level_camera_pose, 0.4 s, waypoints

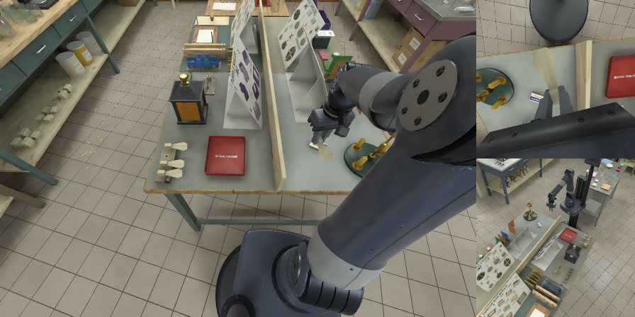R 265 504 399, -2 100 0, -99 -1 -17, 15. Base. Camera 1590, 0 84 54, 100 0 0
R566626350498600500401499483015 B500500500

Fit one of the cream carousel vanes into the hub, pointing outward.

R602618347500600501401500514000
